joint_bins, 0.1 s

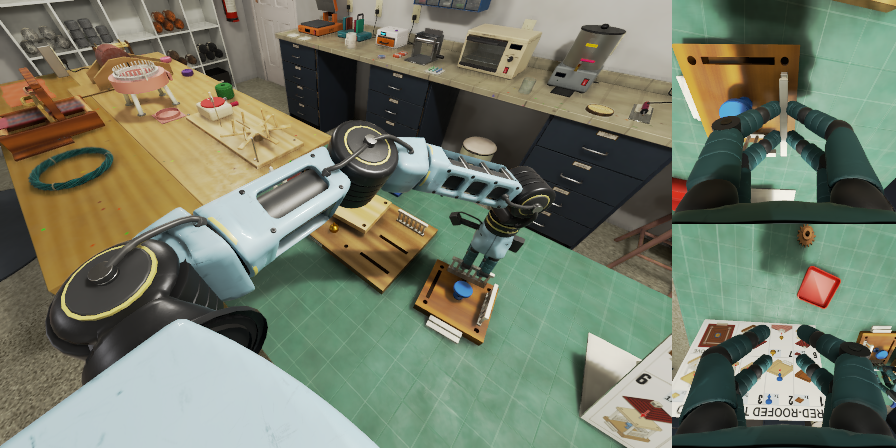R joints 146 80 -121 112 -72 109 114, 379 -369 320, 0 0 -100, -17 99 0, 26, tips 19 -22 131, 19 21 131, -19 22 131, -19 -21 131. L joints 93 7 -113 54 -73 73 53, 575 49 81, -1 -2 -100, 99 15 -1, 2, tips 19 9 130, 19 -10 131, -19 -9 131, -19 9 130. Torso joints 752. Base. Camera 111 53 591, 49 46 -74, 68 -73 0

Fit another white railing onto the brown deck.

128 128 128 128 128 128 128 59 128 128 128 128 128 128 128 128 128 128 128 128 128 128 128 128 128 128 128 0 128 126 126 128 131 125 128 132 125 128 124 125 128 128 128 128
